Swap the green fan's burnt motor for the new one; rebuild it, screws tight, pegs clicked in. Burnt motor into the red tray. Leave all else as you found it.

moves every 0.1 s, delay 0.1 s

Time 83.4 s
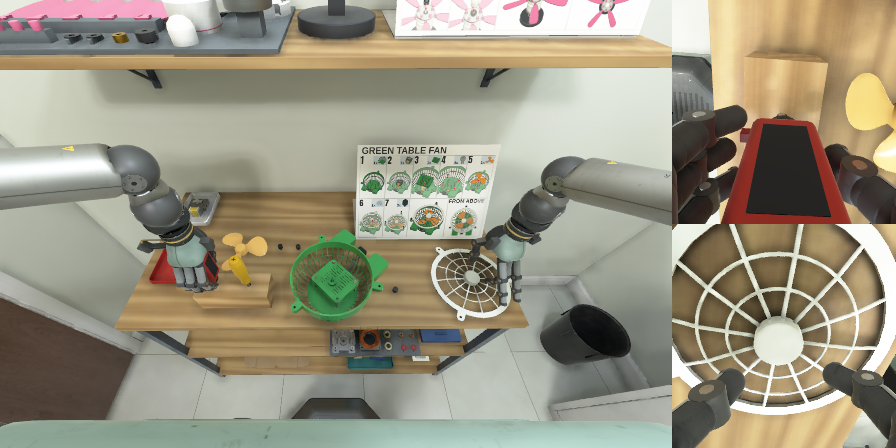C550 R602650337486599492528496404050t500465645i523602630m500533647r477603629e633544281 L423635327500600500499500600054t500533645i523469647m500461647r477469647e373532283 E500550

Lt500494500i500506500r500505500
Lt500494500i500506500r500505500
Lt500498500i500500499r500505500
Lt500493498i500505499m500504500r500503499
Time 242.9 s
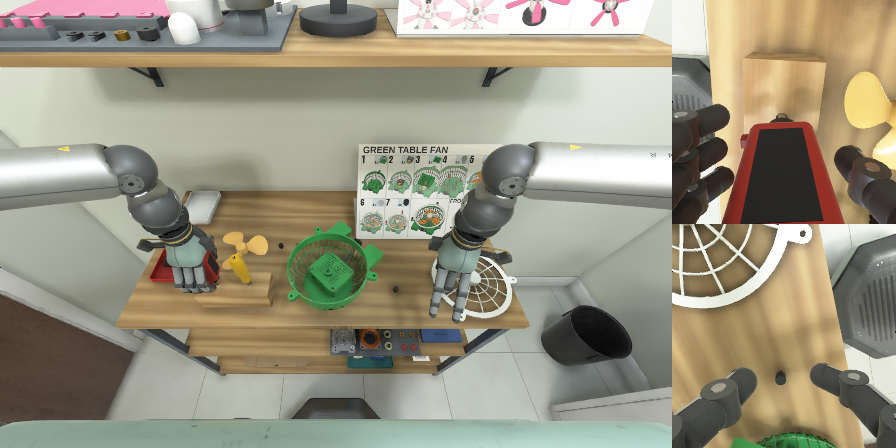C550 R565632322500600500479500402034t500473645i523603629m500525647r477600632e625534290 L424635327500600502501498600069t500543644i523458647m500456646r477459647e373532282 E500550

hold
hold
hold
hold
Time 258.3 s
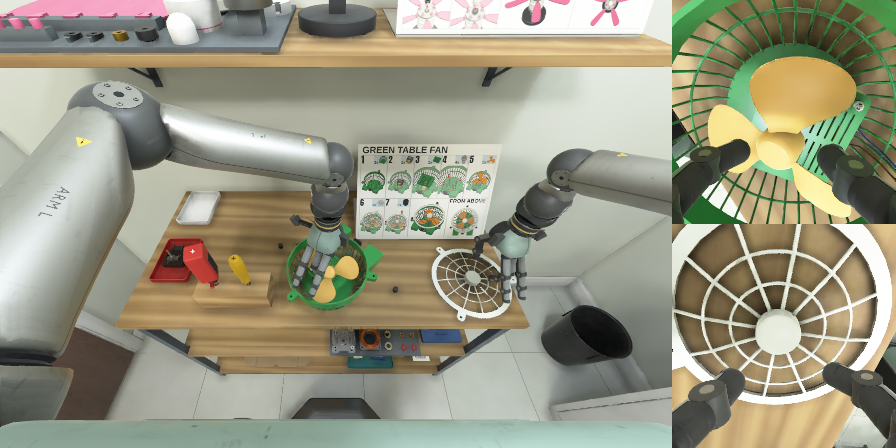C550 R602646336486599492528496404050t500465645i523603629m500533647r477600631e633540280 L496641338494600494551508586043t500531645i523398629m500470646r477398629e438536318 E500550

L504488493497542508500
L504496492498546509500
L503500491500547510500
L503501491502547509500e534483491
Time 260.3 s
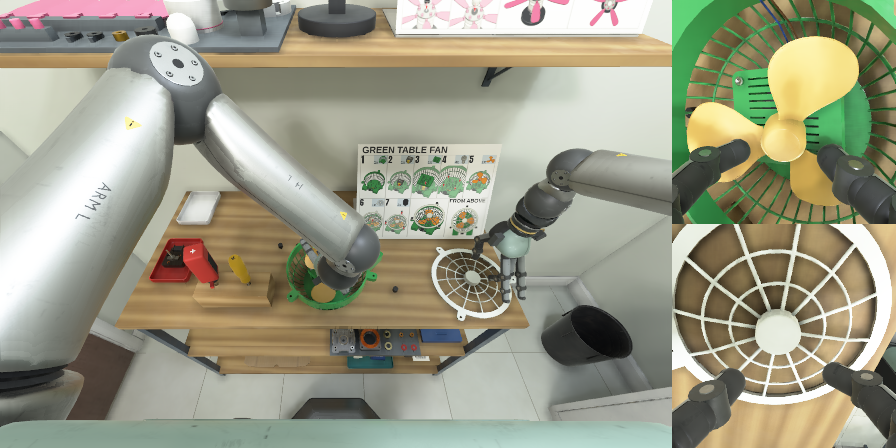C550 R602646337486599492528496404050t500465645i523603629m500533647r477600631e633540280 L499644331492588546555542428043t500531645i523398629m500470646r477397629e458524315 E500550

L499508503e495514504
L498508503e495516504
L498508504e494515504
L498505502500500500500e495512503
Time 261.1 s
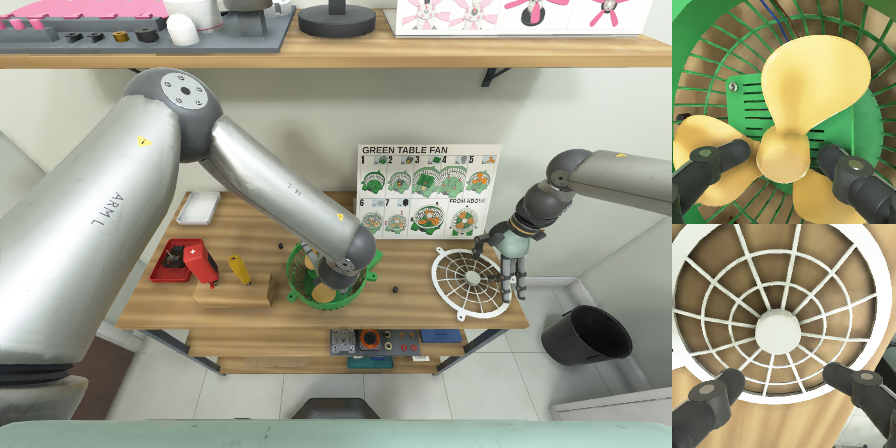C550 R601646337486599492528496404050t500465645i523603629m500533647r477600631e632540280 L499649334492588546555543428043t500531645i523398629m500470646r477397629e456532317 E500550

Lt500495500m500504500
hold
Lm500504500
Lt500496500m500504500
Lt500496500m500504500
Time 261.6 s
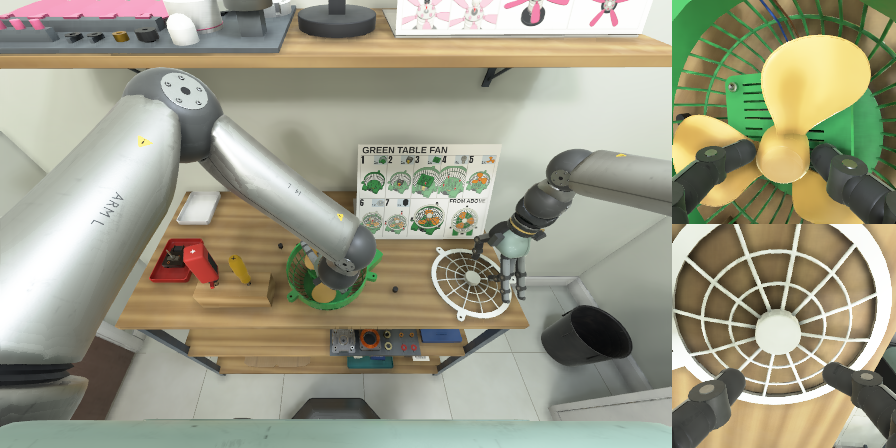C550 R601646337486599492528496404050t500465645i523603629m500533647r477600631e632540280 L499649334492588546555542428034t500527645i523398629m500474646r477397629e456532317 E500550

Lt500496500m500504500
Lt500498499m500504499r500501501
Lt500493498i500504503m500511497r500505504
Lt500489496i500506505m500518494r500506505
Lt500488496i500506505m500518494r500506505
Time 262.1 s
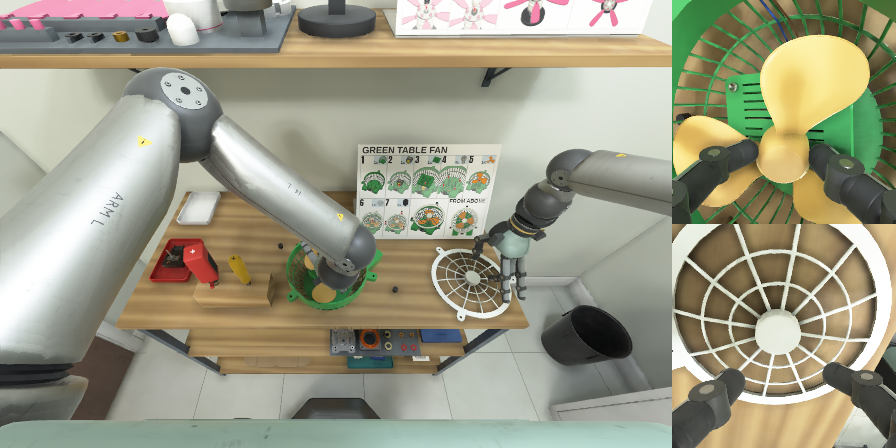C550 R601646337486599492528496404050t500465645i523603629m500533647r477600631e632540280 L499649334492588546555542428030t500525645i523400631m500477646r477400631e456532317 E500550

Lt500487496i500506505m500519494r500506505
Li500506505r500506505
Li500507504r500507505
Li500507504r500506504
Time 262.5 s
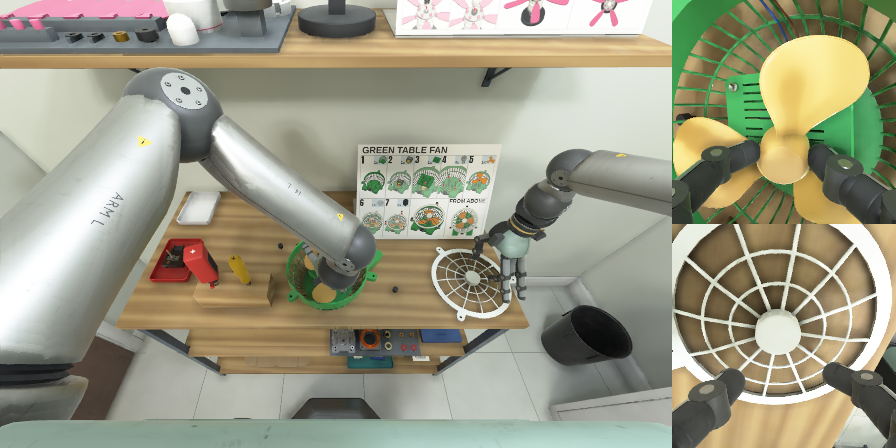C550 R601646337486599492528496404050t500465645i523603629m500533647r477600631e632540280 L499649334492588546555542428029t500524644i523407637m500477646r477407637e456532317 E500550

L499498499i500507504
L499491499i500507504r500504502
L499483499500499500500
L499480501496495500500i500506503r500504502
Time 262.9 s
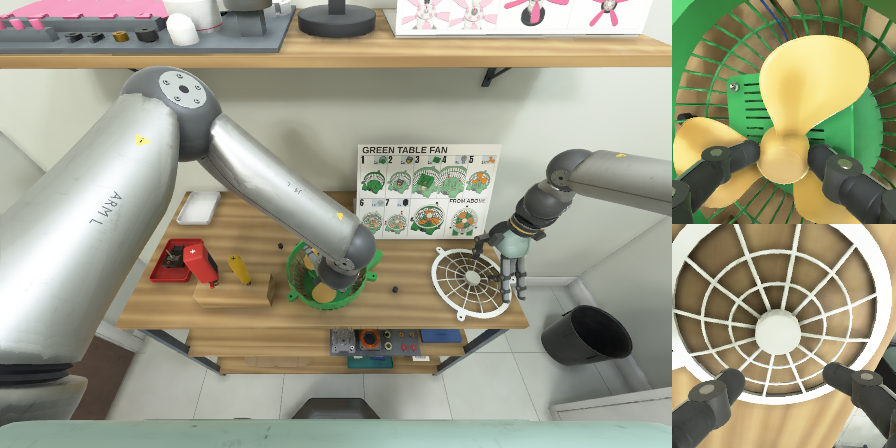C550 R601646337486599492528496404050t500465645i523603629m500533647r477600631e632540280 L499647334492588546555542428029t500524644i523416642m500477646r477413641e455529316 E500550

L498481503492490499500i500506503r500505502
L497485507485481496500
L496487510479472494500r500505502
L496491510480464492500r500504502
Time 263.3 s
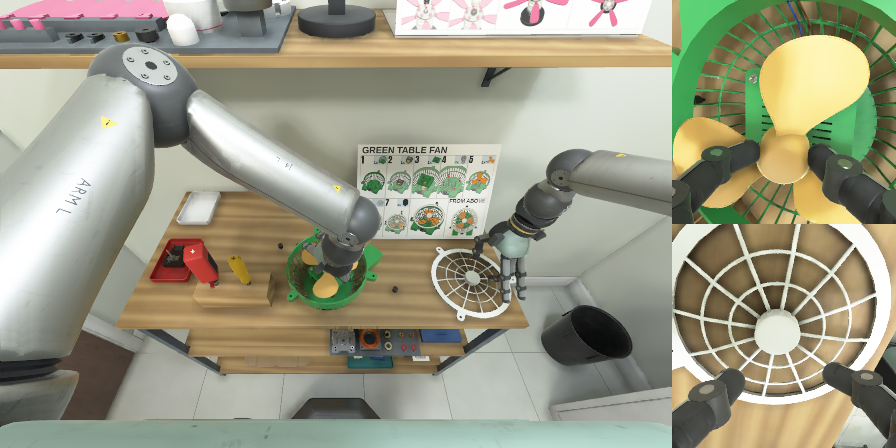C550 R601646337486599492528496404050t500465645i523603629m500533647r477600631e632540280 L498640336488595528571529436029t500524644i523422645m500477646r477419643e447527317 E500550

L496494508484458491500
L496498503490456492500
L496500501496455495500
L496503500499455497500e495507501
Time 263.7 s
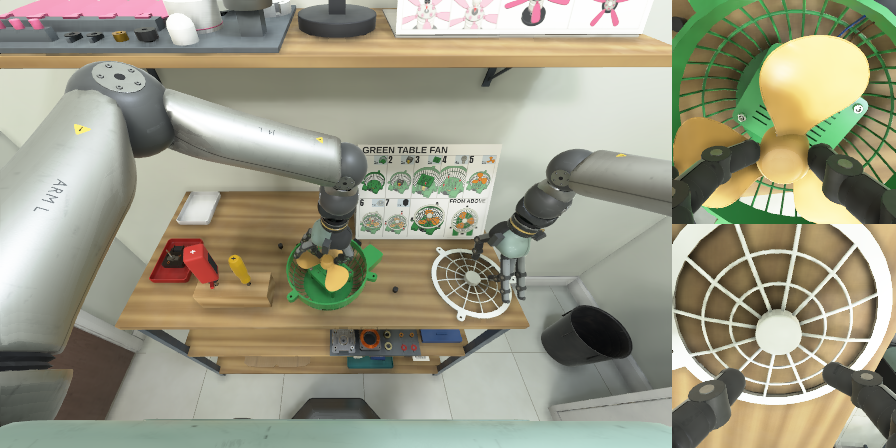C550 R602646336486599492528496404050t500465645i523603629m500533647r477600631e633540280 L497638338491600501599509486029t500524644i523422645m500477646r477422645e440533318 E500550

L496504499500457499500e497503500
L498502500501466499500
L499502499500477500500
L498500499500488500500
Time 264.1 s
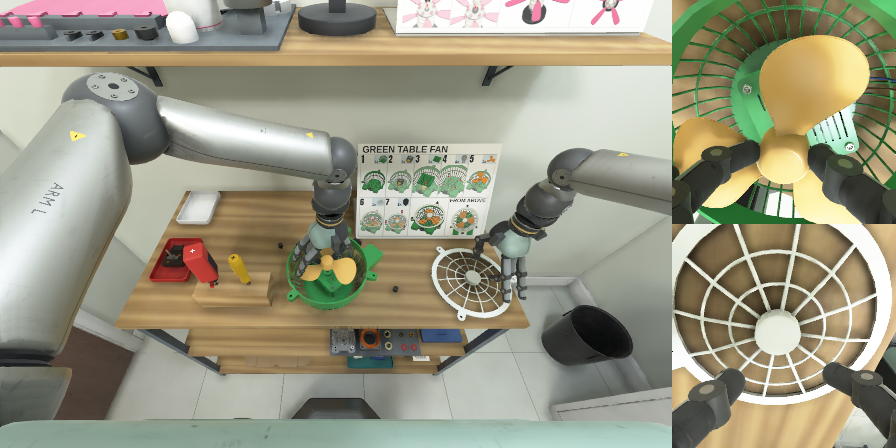C550 R602645337486599492527496404050t500465645i523603629m500533647r477600631e633540280 L496639339494600496591507542029t500524644i523422645m500477646r477422645e438535318 E500550

L498500498500496500500
hold
hold
L500503499
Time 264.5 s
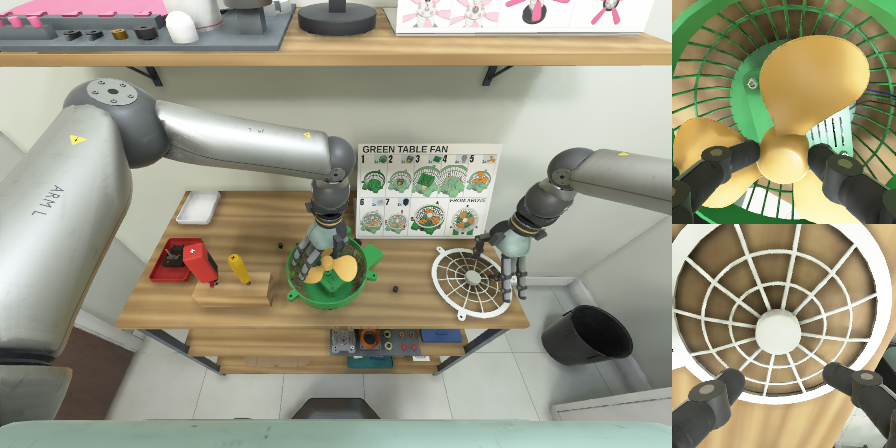C550 R602645337486599492528496404050t500465645i523603629m500533647r477600631e633540280 L496639339494600495587507548029t500524644i523422645m500477646r477422645e437535318 E500550

L500507499501500501500
L500508499
L500506499
L499503499
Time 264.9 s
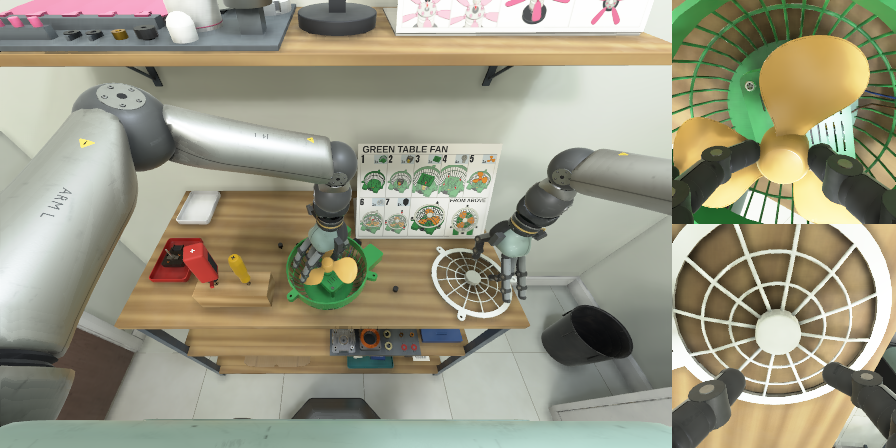C550 R602646337486599492528496404050t500465645i523603629m500533647r477600631e633540280 L496642339493600496587508548029t500524644i523422645m500477646r477422645e439537318 E500550

hold
hold
hold
L499501499
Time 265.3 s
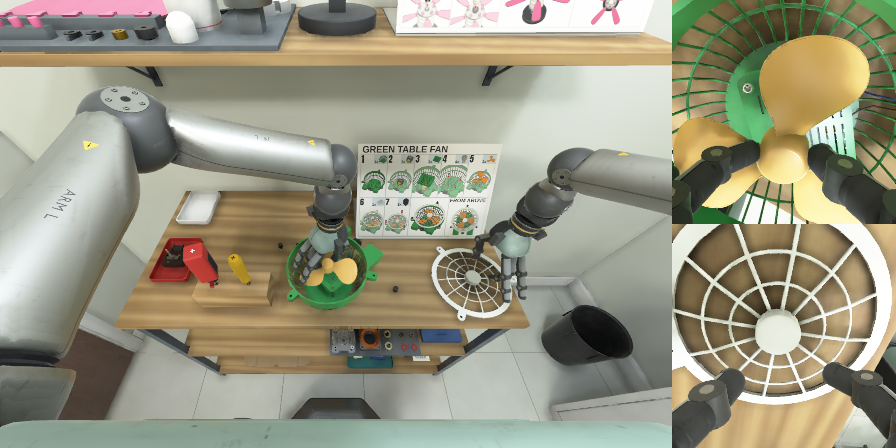C550 R602645337486599492528496404050t500465645i523603629m500533647r477600631e633540280 L496643339493600496587508548029t500524644i523422645m500477646r477422645e439537318 E500550

L499503499
L499504499
L499503499
hold
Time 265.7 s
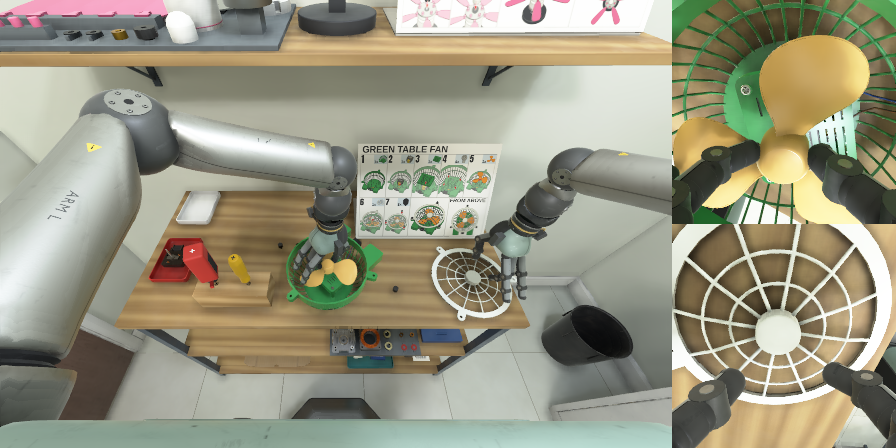C550 R602645337486599492528496404050t500465645i523603629m500533647r477600631e633540280 L496644339493600496587508548029t500524644i523422645m500477646r477422645e439538318 E500550

hold
hold
L498502499
L498505499
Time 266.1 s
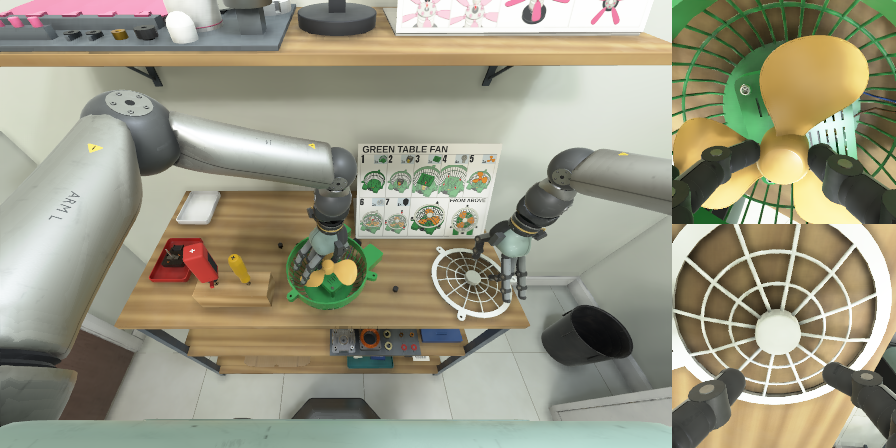C550 R602645337486599492528496404050t500465645i523603629m500533647r477600631e633540280 L496644339493600496587508548029t500524644i523422645m500477646r477422645e439538319 E500550

L499506499
L499504499
L499502499
hold
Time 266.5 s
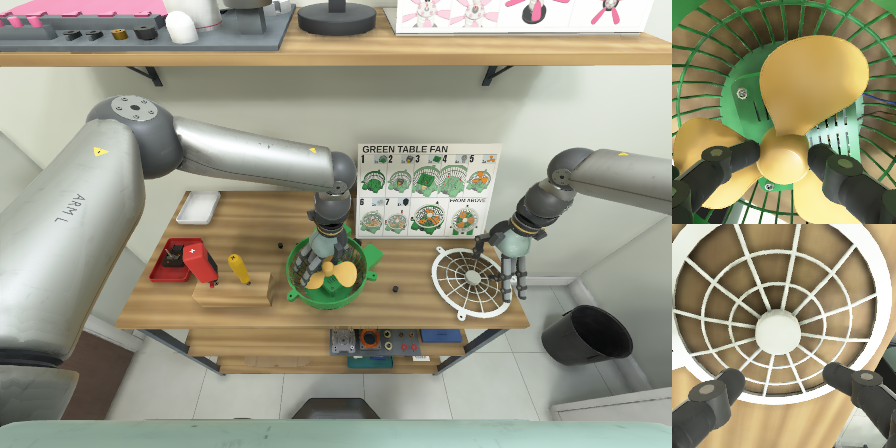C550 R602646337486599492528496404050t500465645i523603629m500533647r477600631e633540280 L496647339493600496587508548029t500524644i523422645m500477646r477422645e439540319 E500550

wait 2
Lt500494498m500510497
Lt500501500m500501500
Lm500499500
hold
Lt500501500m500499500
hold
Lt500505500i500498499m500495500r500498499
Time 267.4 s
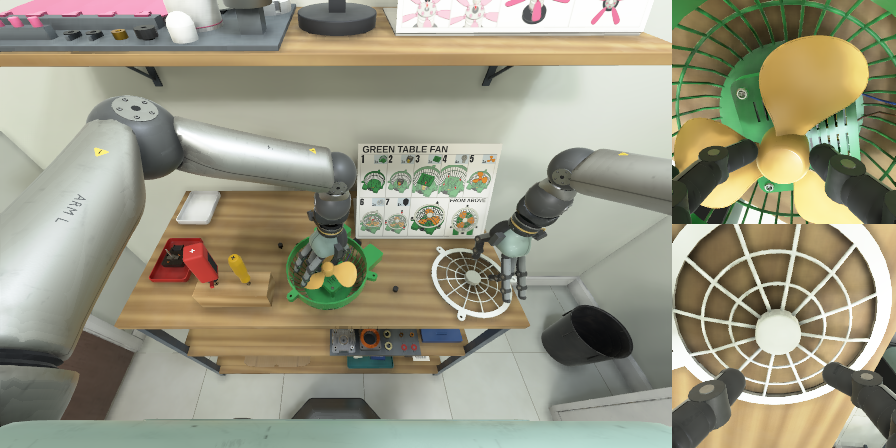C550 R602645337486599492528496404050t500465645i523603629m500533647r477600631e633540280 L496647339493600496587508548033t500526645i523422645m500475647r477422645e439540319 E500550

Lt500506500i500488494r500487493
Lt500504500i500486492r500486492
Li500486492r500486492
Lt500501500i500487491r500488491
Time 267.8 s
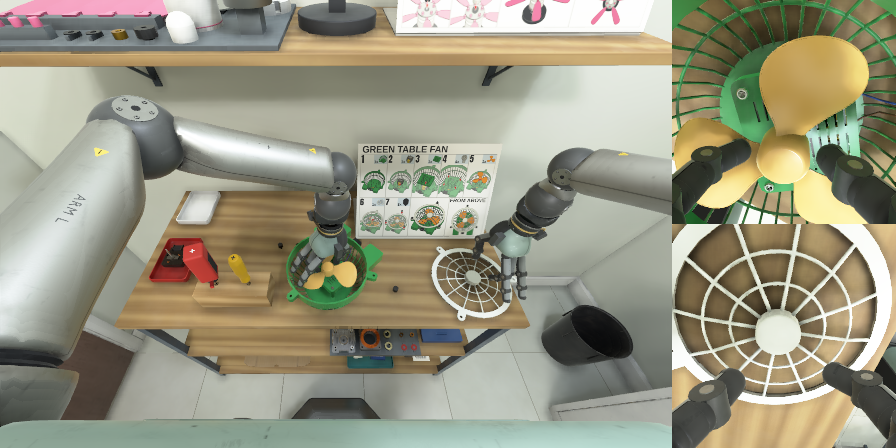C550 R602645337486599492528496404050t500465645i523603629m500533647r477600631e633540280 L496647339493600496587508548042t500531645i523411639m500471647r477411639e439540319 E500550

Li500489492r500490492
Li500493494r500493494
Lr500495496
hold
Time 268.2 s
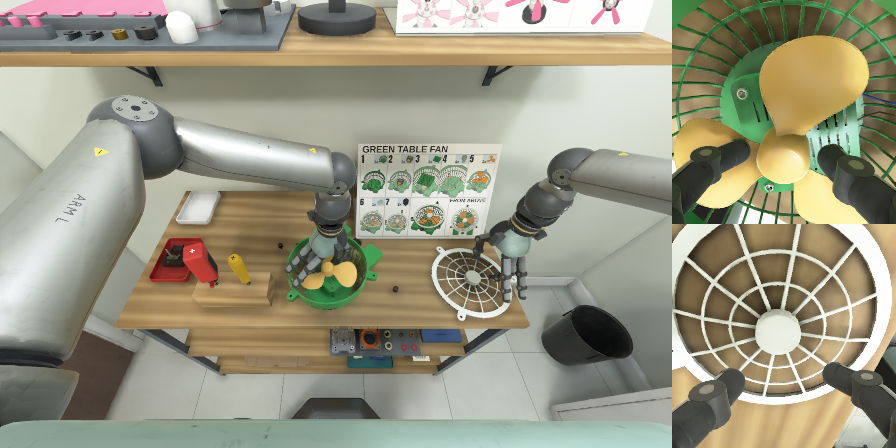C550 R602645337486599492528496404050t500465645i523603629m500533647r477600631e633540280 L496647339493600496587508548043t500531645i523400631m500470647r477399630e439540319 E500550

R499504499 L499492499i500497497
R499513498500501500500 L498479498
R499519498e497513505 L492467496e491473497
R500519499e497515505 L480460491e480462493
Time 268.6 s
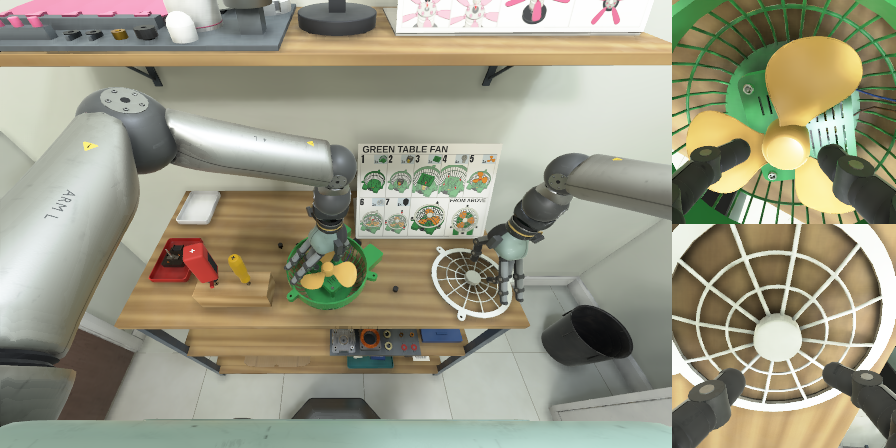C550 R601650336486599492527496404050t500465645i523603629m500533647r477600631e632541280 L496641338494600496587507548043t500531645i523401632m500470647r477397629e439538318 E500550

R499517498 L470458486500500499500e467465490
R498515498 L463459483e459472487
R498512499 L461462483500500499500e459468482
R499511499 L461463482500500499500e462465477
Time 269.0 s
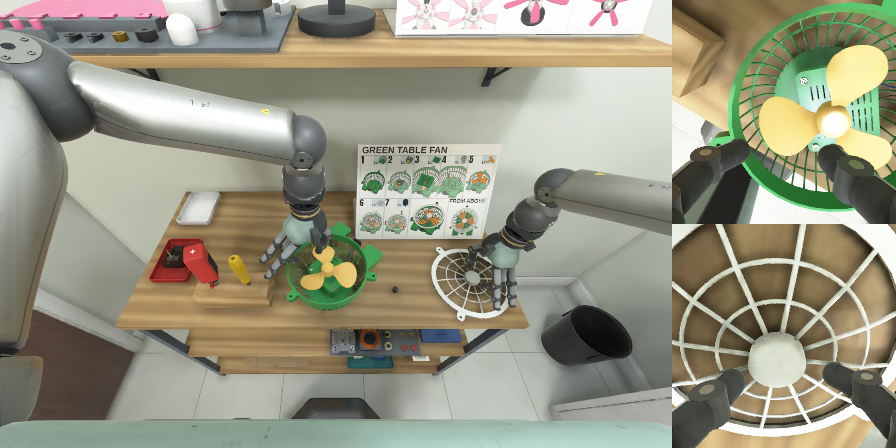C550 R602658336486599492527496404050t500465645i523603629m500533647r477600631e631547282 L481622332495600497587506548043t500531645i523400632m500470647r477397629e420520312 E500550

R500508499 L460468481500500499500e459473475
L455478479500500499500e454486474
L451489478500500499500
L448497477501500499500
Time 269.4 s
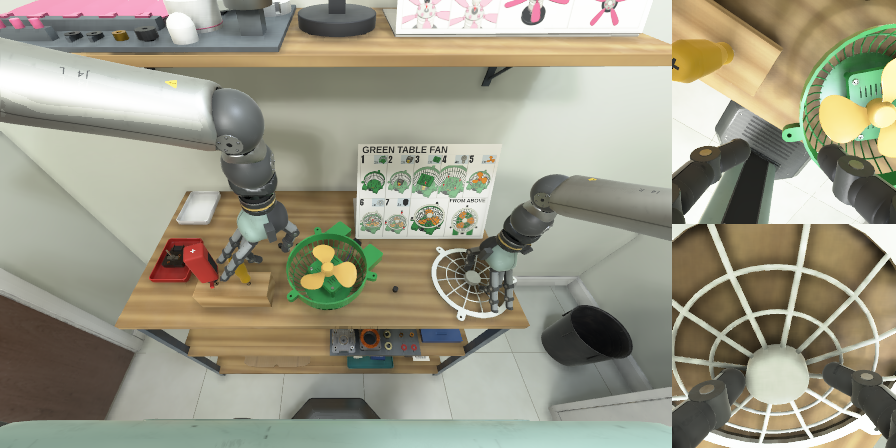C550 R602661336486599492527496404050t500465645i523603629m500533647r477600631e631548283 L465612325497600498588504548043t500531645i523400632m500470647r477397629e406512303 E500550

R499499499 L448502477501500499500
L448503477500500499500
L451510478500500499500e456515463
L458521480501500499500e466520469
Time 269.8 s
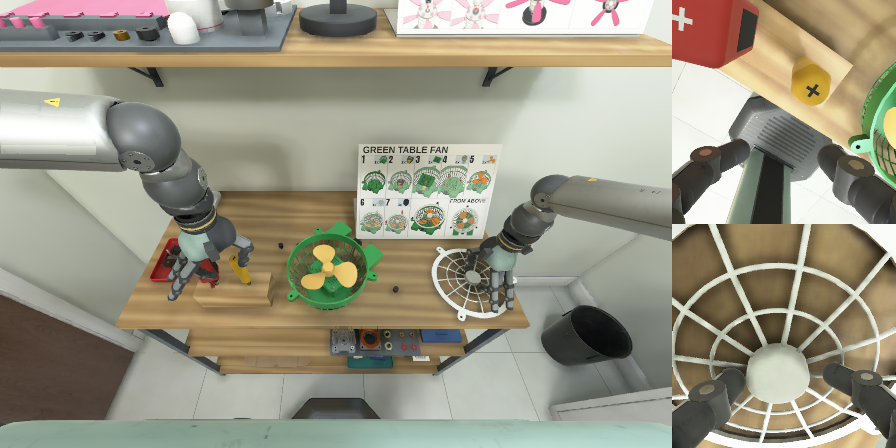C550 R602661336486599492527496404050t500465645i523603629m500533647r477600631e631548283 L440614315499600499588501548043t500531645i523400632m500470647r477397629e379517284 E500550

L468526484e474525478
L476524488500500500500e482524485
L486515493
L494506497
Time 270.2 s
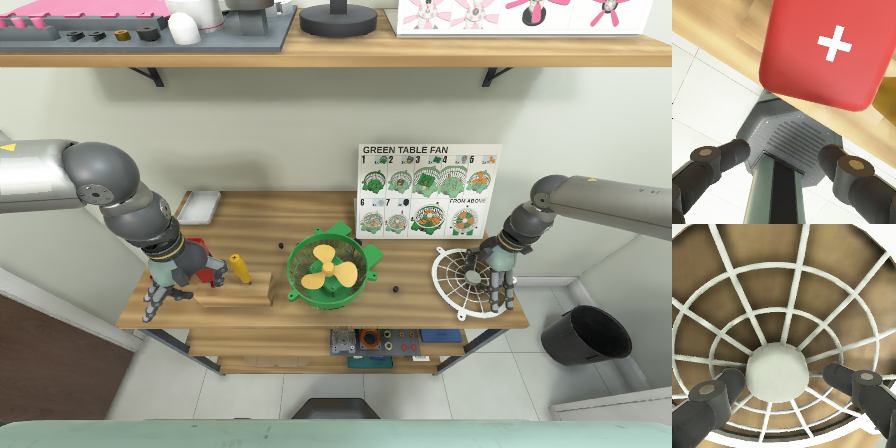C550 R602661336486599492527496404050t500465645i523603629m500533647r477600631e631548283 L430624310500600500588500548043t500531645i523400632m500470647r477397629e371525277 E500550

hold
hold
hold
hold
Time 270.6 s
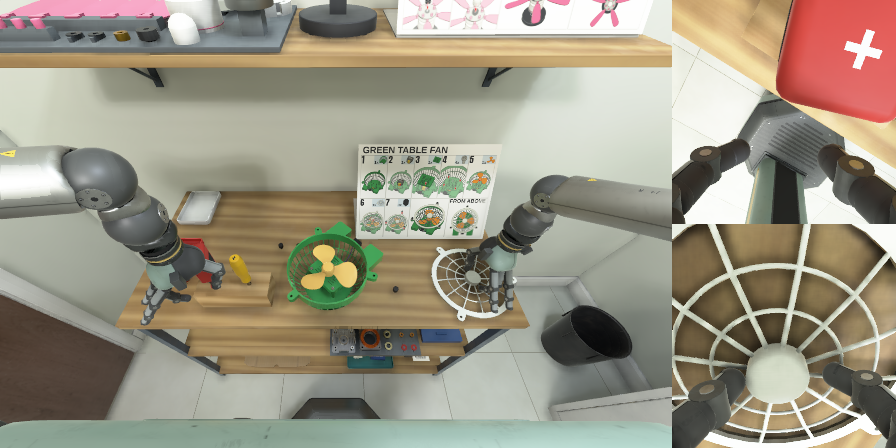C550 R602661336486599492527496404050t500465645i523603629m500533647r477600631e631548283 L429624310500600500588500548043t500531645i523400632m500470647r477397629e370527275 E500550

Rt500503500m500496500r500503498
Rt500505500m500495500
Rm500494500
Rt500505500m500494500
Rt500505500m500494500
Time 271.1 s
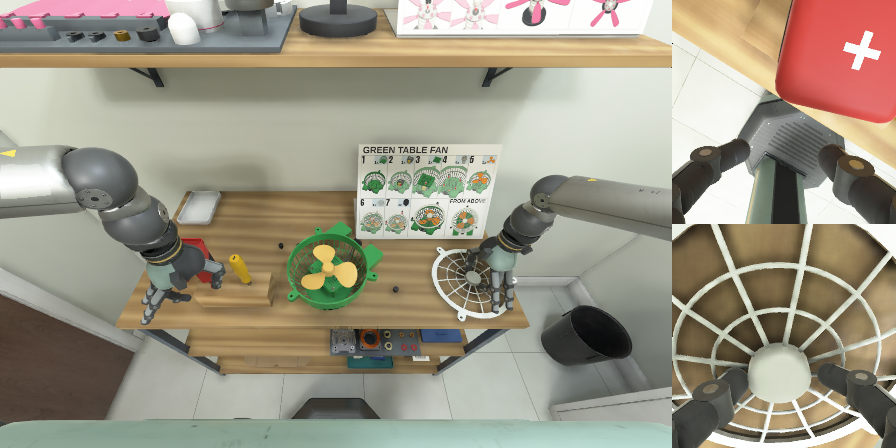C550 R602661336486599492527496404041t500469645i523603629m500528647r477602629e631548283 L429624310500600500588500548043t500531645i523400632m500470647r477397629e370527276 E500550

Rt500505500m500494500
Rt500501500m500498499
Rt500512497i500498501m500480493r500497503
Rt500525491i500496504m500463482r500494505
Rt500533485i500494505m500454472r500494505
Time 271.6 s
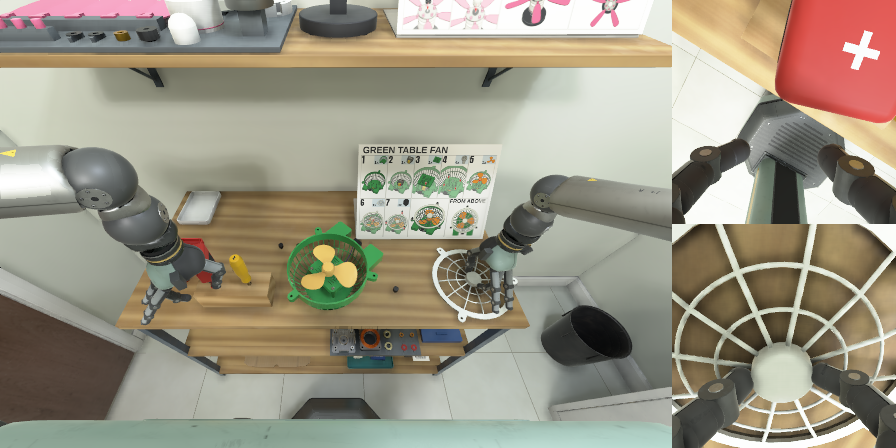C550 R602661336486599492527496404035t500471645i523602630m500524647r477602629e631548283 L429624310500600500588500548043t500531645i523400632m500470647r477397629e370527276 E500550

Ri500494505m500455473r500494505
Rt500533485i500494505m500454473r500494505
Ri500494505r500493505
Ri500493505r500494504
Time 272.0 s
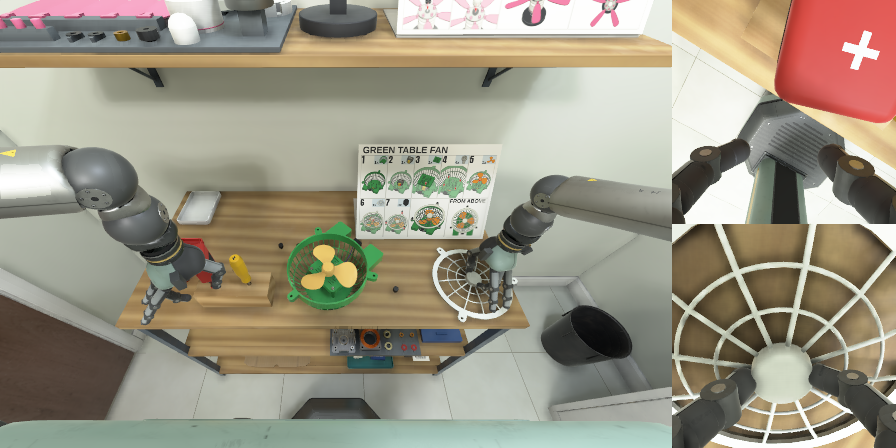C550 R602661336486599492527496404032t500473644i523595636m500523646r477594636e631548283 L429624310500600500588500548043t500531645i523400632m500470647r477397629e370526276 E500550

hold
Rr500495503 L505494500t500497500i500497497m500503500
Ri500498501r500494503 L513485502500499500500t500496500m500505500
R499492500 L526480505499498500500t500496500m500505500
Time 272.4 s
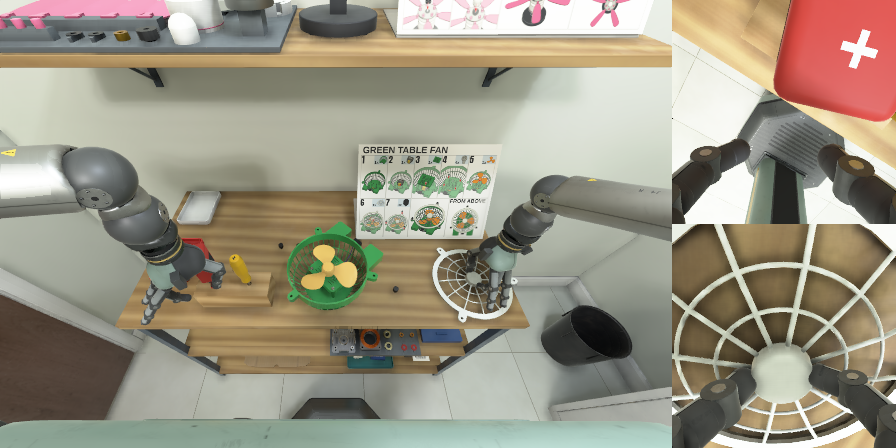C550 R602661336486599492527496404032t500473644i523589640m500523646r477588641e631548283 L431623310500600500588500548041t500530645i523400632m500471647r477397629e372525277 E500550

R497479500i500498501r500495502 L538481508498498500500t500496500m500505500
R487470500500501500500i500497502r500495502 L545488510498498500500t500499500i500497497m500503499
R470467499500502500500i500496502r500495502 L549498511498497500500t500494499i500498499m500509498r500503503e544488540
R457469499500503500500 L549506510498497500500t500498500i500496497m500501500r500499500e546494539
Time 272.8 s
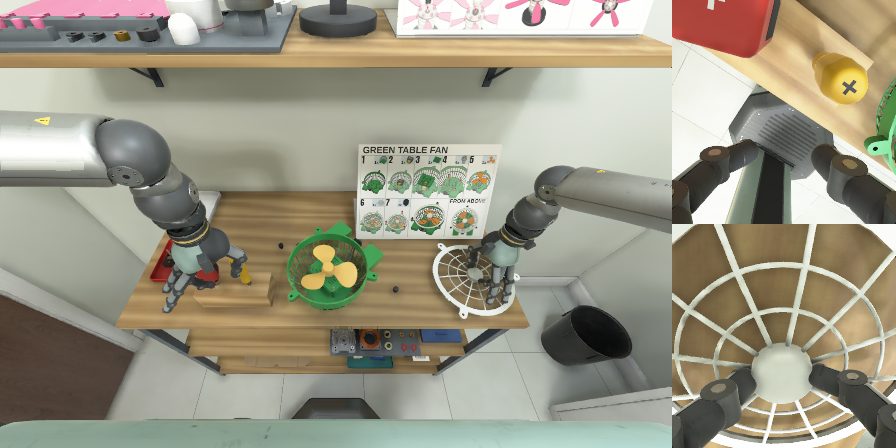C550 R598652337486599492526496403032t500473644i523586642m500523646r477581644e632544282 L447616314500600497586502551032t500527645i523401632m500477646r477397629e386518292 E500550

R450471499500504500500 L549510510498497500500t500497499i500497497m500505499r500501501e547500537
R451474499499504500500i500498501r500499501 L548510511499497499500t500500501i500498498m500497501r500499499e546505532
R449473499500503501500i500497501 L550510511499497499500i500498498m500497501e547507529
R450476499500503501500 L548510511499497500500e548509525
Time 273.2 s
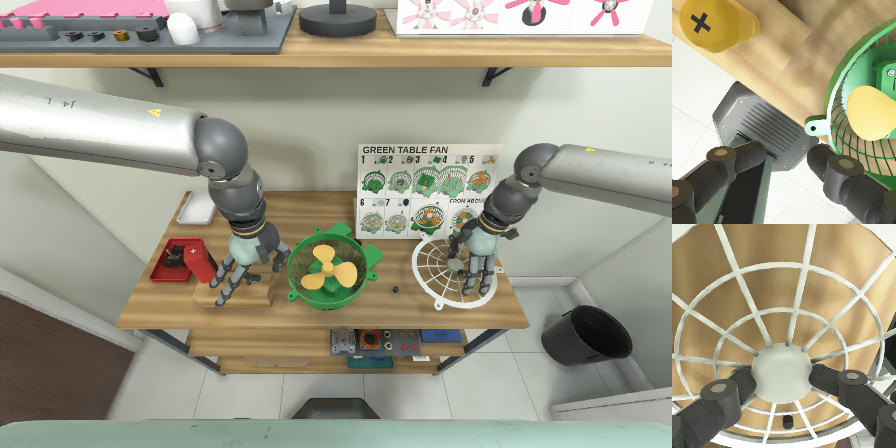C550 R580641337486599493521496402032t500473644i523583643m500523646r477578645e629541286 L467620318499600495584504555026t500524644i523400631m500481646r477399631e402518304 E500550

R447478498500504500500 L549511512498497500500e548510522
R446484499500504500500i500497501 L538512521498497499500
R445490499500503500500 L520513533498497499500
R443495499499504501500 L501513542498497499500
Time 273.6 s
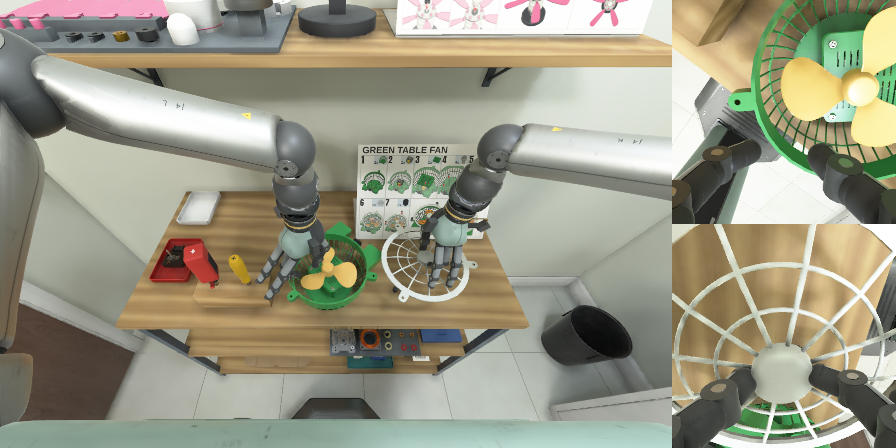C550 R555632337486599494515496401032t500473644i523579645m500523646r477578645e616538298 L488626327500600491581506559029t500525645i523399631m500477647r477399631e424524314 E500550

R443496499499504501500 L485511545498497499500
R443496499500504500500e461499526 L477510545499497500500
R444496499500504500500e459498524 L475510544499497500500
R445497498500504500500e457501522 L477512543499497500500
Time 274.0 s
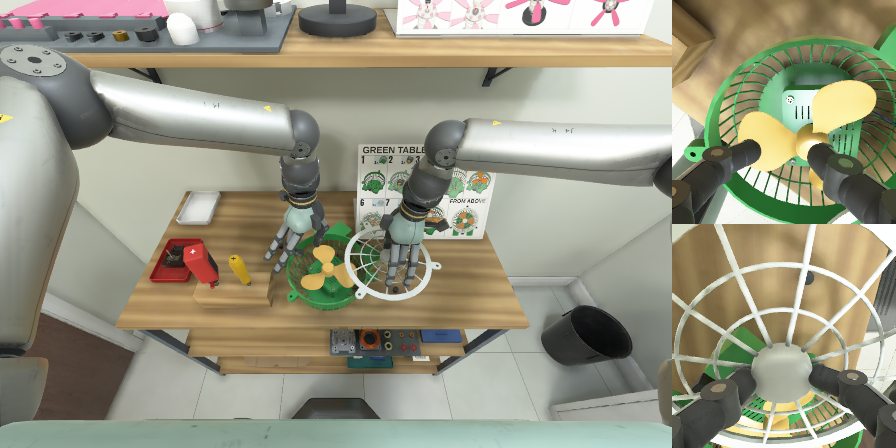C550 R531631337485599495509496400032t500473644i523578645m500523646r477578645e601537308 L482631346500599487578508562029t500525645i523399631m500477647r477399631e428528315 E500550

R445497498500504501500e456502519 L478515542499497500500
R447497499500503501500 L481524536499498500500
R452497500500503500500 L487536525
R460497499500503500500 L493540514501499500500
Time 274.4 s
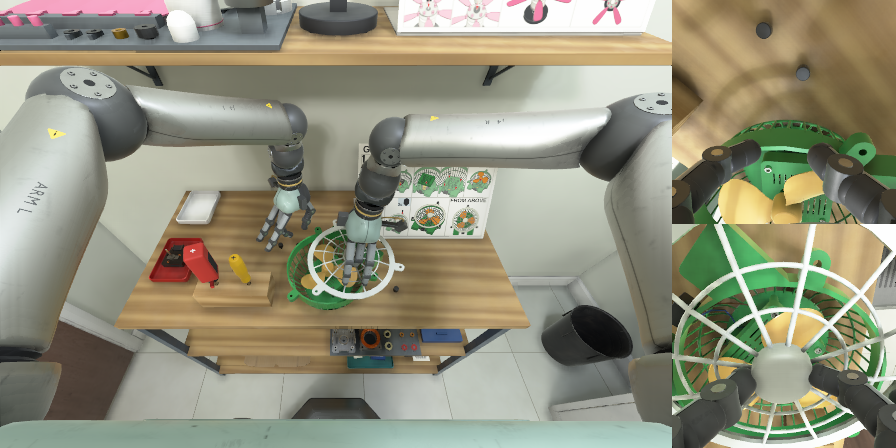C550 R508629337485599495504495400032t500473644i523578645m500523646r477578645e582537316 L474640364501599485576509564030t500525645i523399631m500477647r477399631e435537318 E500550

R474498498 L496534506501499500500
R486498498501501501500 L499522501
L501510499
hold
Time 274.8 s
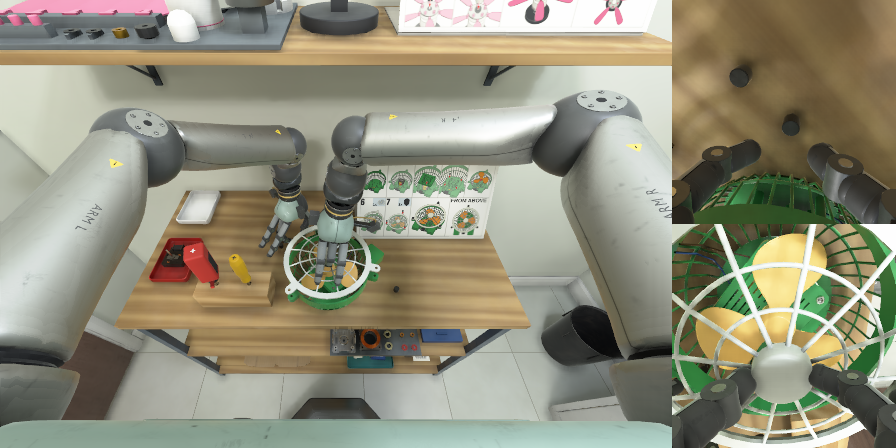C550 R497629337484599496501496400032t500473644i523578645m500523646r477578645e576538317 L472653367502599485576509565030t500525645i523399631m500477647r477399631e439545318 E500550

R501499499 L500499498
hold
hold
R501508500
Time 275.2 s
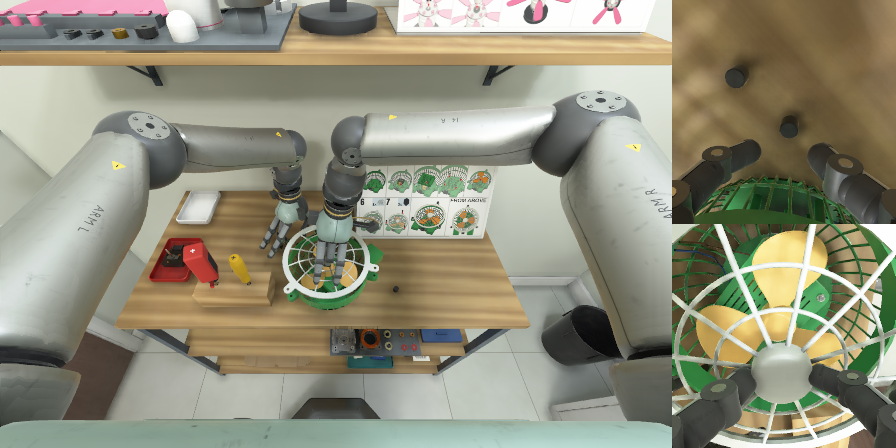C550 R497629337484599496501496400032t500473644i523578645m500523646r477578645e576538317 L472653367501599485575509565030t500525645i523399631m500477647r477399631e438545319 E500550

R502516500500501499500
R502518499
R501513499
R501511499
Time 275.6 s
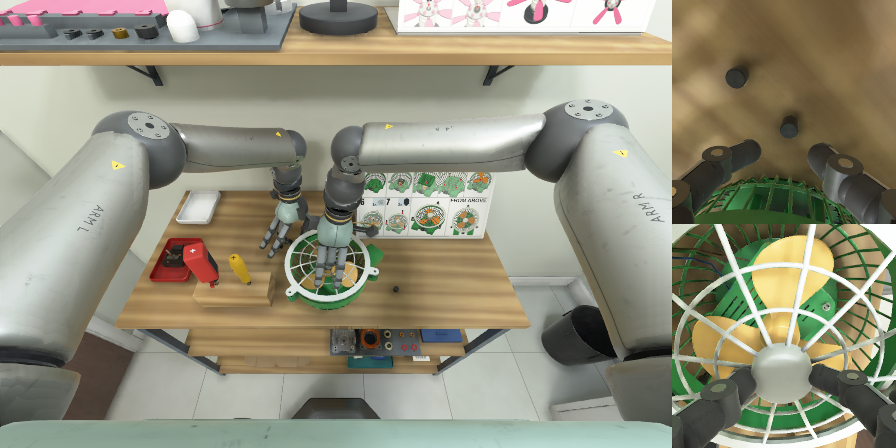C550 R498634337485599496500496400032t500473644i523578645m500523646r477578645e575541317 L472653367501599485575509565030t500525645i523399631m500477647r477399631e438545319 E500550

R501509499
hold
R500501499
hold
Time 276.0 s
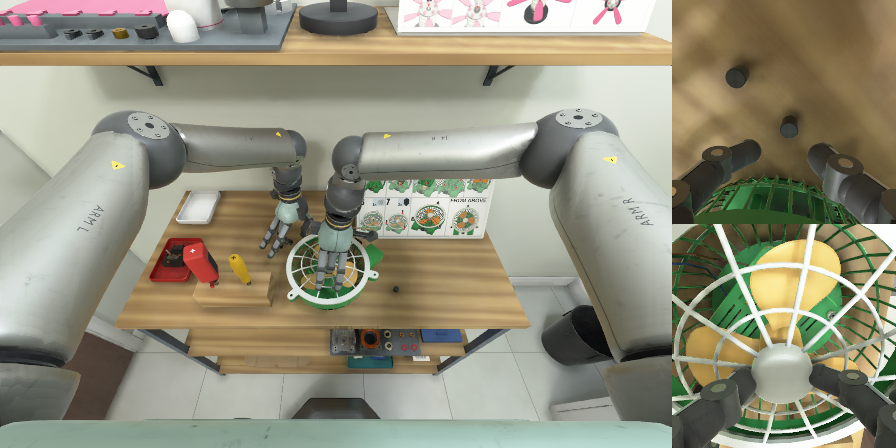C550 R498638337485599496500496400032t500473644i523578645m500523646r477578645e575544318 L472653367501599485575509565030t500525645i523399631m500477647r477399631e438545319 E500550

hold
L501506499
L501513498
L501515498
L500513499
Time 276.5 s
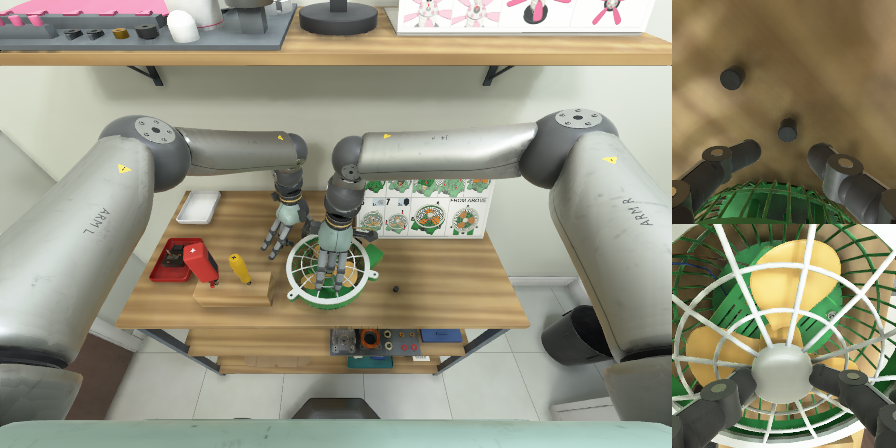C550 R498638337485599496500496400032t500474644i523578645m500523646r477578645e575544318 L473656367501599485575509565030t500525645i523399631m500477647r477399631e439547319 E500550

L500512499e507517500
L500510499e506517499
L500506498
L500502498
